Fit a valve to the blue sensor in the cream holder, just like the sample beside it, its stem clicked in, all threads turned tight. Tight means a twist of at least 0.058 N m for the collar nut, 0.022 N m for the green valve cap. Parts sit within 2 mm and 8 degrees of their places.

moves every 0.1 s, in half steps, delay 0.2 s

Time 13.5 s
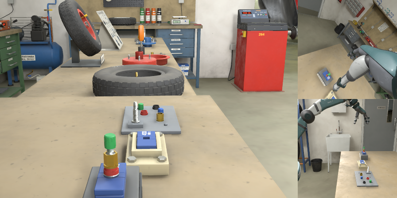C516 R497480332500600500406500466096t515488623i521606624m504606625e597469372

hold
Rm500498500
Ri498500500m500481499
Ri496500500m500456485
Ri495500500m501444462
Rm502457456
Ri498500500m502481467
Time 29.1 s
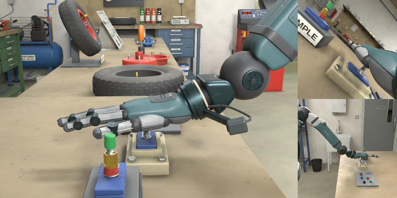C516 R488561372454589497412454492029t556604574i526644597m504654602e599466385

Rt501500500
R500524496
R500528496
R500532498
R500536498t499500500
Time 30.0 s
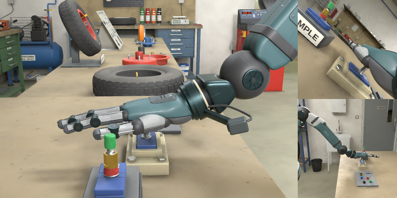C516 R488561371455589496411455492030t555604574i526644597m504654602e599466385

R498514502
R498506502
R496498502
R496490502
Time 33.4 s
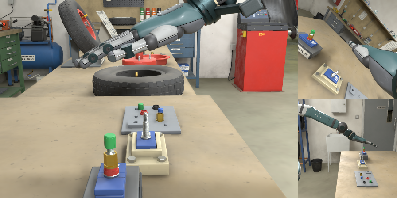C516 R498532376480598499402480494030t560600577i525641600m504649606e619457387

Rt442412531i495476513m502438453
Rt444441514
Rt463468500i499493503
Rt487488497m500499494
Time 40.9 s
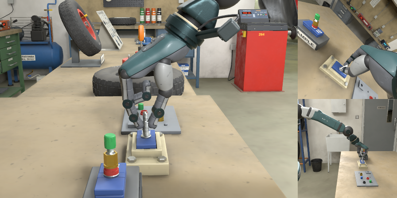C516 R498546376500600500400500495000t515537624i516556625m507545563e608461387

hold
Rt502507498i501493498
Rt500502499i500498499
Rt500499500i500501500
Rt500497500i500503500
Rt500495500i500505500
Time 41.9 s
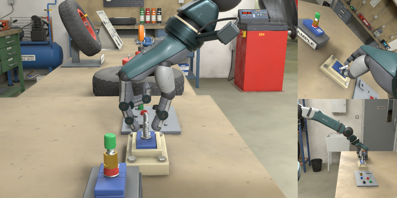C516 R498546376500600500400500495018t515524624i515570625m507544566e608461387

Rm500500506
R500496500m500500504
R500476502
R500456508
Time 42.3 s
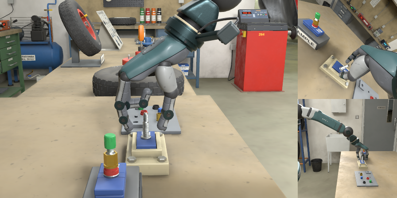C516 R498546376500600500400500495022t515521624i515573625m507544573e608461387

R498452540500506500500
R498460570500514500500
R496472580500516500500
R498482572500514500500
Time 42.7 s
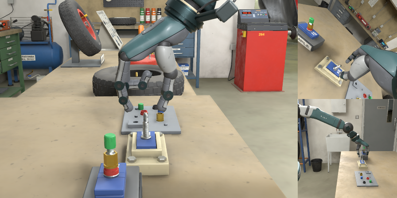C516 R497538384500600500400500500022t515521624i515573625m507544574e611460388

R498490556500510498500
R498492540500506500500
R500496522500504500500
hold
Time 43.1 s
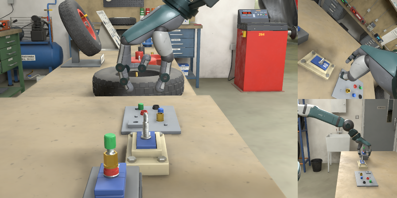C516 R497535395500600500400500507022t515521624i515573625m507544574e611460391

hold
R500500502
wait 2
Rt500499501i500501501
Rt500492502i500510502
Rt500481501i500521501
Rt500473499i500528498
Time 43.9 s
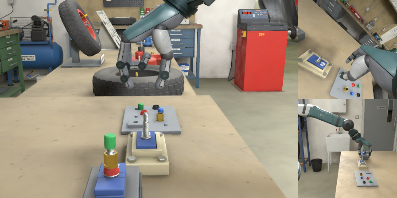C516 R497534397500600500400500508023t515520625i515574626m507544574e611460391

Rt500475497i500523497
hold
hold
hold
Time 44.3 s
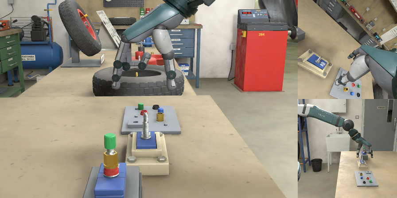C516 R497534397500600500400500508066t515493624i515604624m507544574e611460391

hold
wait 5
R500502506500502500500t500505501i500496501
R500506514498506500500t500515501i500487501
R500510522496510502500t500516498i500488501
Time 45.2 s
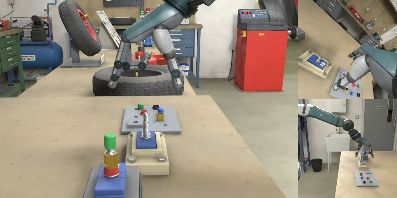C516 R497534397500600500400500508070t515489623i515604624m507544574e611460391

R500510528494512502500t500514494i500492499
R500510530494514502500t500512487i500492489
R502512530494514502500t501511485i500490484
R502512530494514502500t501512488i501489483
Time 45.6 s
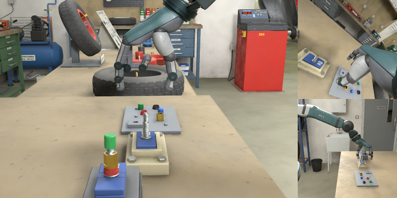C516 R497536401499600497401500516045t515507620i515590625m507544574e611460392

R502512530496512502500t502512494i502490491
R500512532496512502500t501509498i502489497
R500512532494514502500t501504499i501494499
R500512530494514502500i500495500
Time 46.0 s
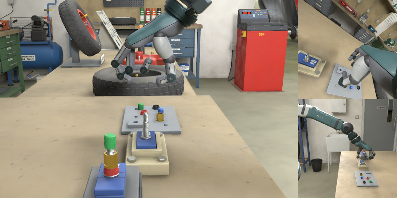C516 R497539407497600493403499525023t517521607i516575608m507544574e611460394

R502512530494512502500t500499500i500496500
R502512532496512502500
R502510532494512502500t500503500
R502510530494514502500t500501499i500498499
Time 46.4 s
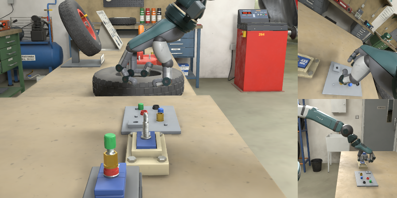C516 R497541413495599489406499535017t517524607i517568608m507544574e610461395

R502512530494514502500t500505498i501494498m500500498
R502512530496512502500t500502499i500498499m499500500
R500512532496512502500t501506499i501494498m500500498
R500512532494512502500t500500501i499503501m500500501
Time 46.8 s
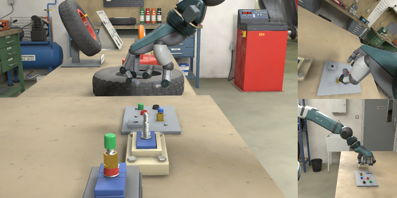C516 R498544419492599486410499544012t517527605i518564607m507544573e609461397

R502512530494514502500
R502512530494514502500t500498501
R502510530496512502500
R500510526496510502500i500501500
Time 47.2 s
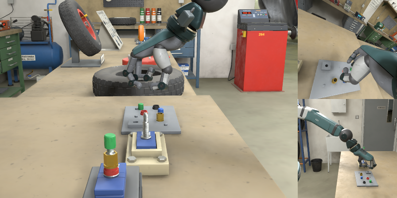C516 R498546425490598483415500552011t517528606i517565607m506543574e608462399

R502508522498508502500
R502506516498506502500
R502504512498504502500
hold
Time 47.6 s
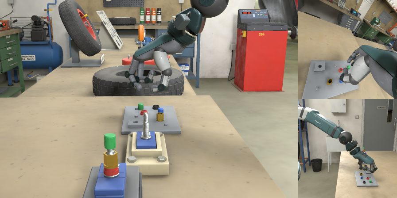C516 R498548430487597481418500558012t517527606i517566608m506544574e607463400

hold
R500500500500500500500
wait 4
R496514496
R494532492500498500500
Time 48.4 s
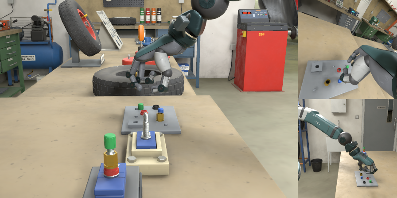C516 R498549431486597481419500559012t517527606i517567608m506544574e607463401

R492550488
R492558488500498500500
R494542492
R498520496
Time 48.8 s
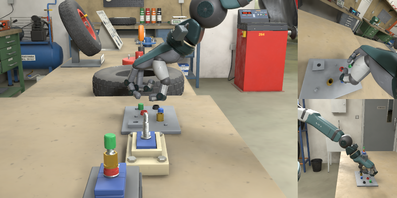C516 R497556429486597481419500558012t517527606i517567608m506544574e603465401

R500504500
hold
hold
hold
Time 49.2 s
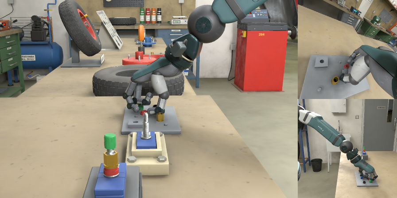C516 R496560428486597481418500558012t517527606i517567608m506544574e601466402

Rt500505500i500495500
hold
hold
Ri500495500
Rt500501500i500495500
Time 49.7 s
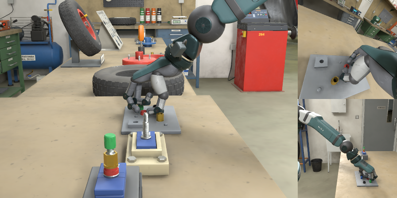C516 R496560429486597480418500558007t517531606i518563608m506544574e601466402

Rt500501500
Rt500498500i500499500
Rm500500499
Rt500500499i500499499
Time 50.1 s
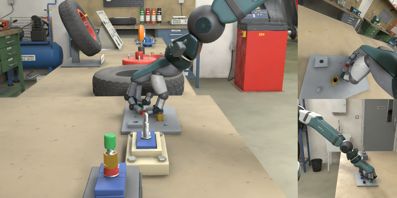C516 R496560429486597480418500558003t517533607i518559608m506544574e601466402

hold
R500498500m500500499
R500494500m500500501
R500492500m499500500
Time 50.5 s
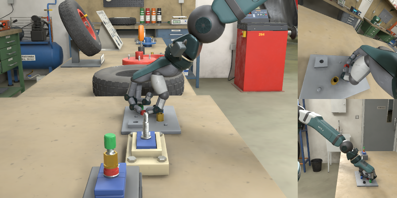C516 R496560428486597480418500558004t517532606i518558608m507544573e601466402

R500488500
R500482498m500500499
R500468494500498500500
R500456484500496500500
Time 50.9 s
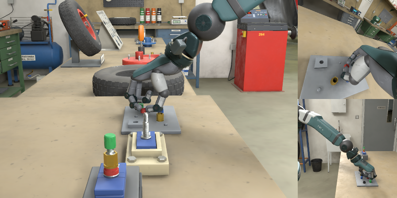C516 R496558428486597480418500558003t517532606i518558607m506544573e602465401

R502456454500492500500
R502460422500486500500
R502466404500482500500
R502468402500482500500
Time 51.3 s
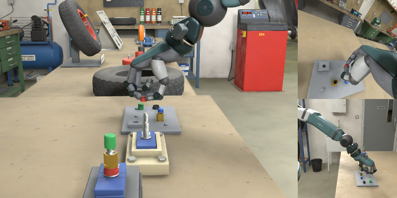C516 R496550422487597480416500554003t517532606i518558607m506543572e607462398

R502468400500482500500
R504470398500480498500
R504476398500480498500
R502484400498482500500
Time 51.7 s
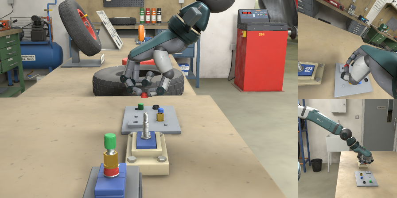C516 R497543402490597479410500543003t517532606i518558607m506543572e611460392

R500492410498484500500
R502500422500486500500
R502504442500490500500
R502502460500492500500
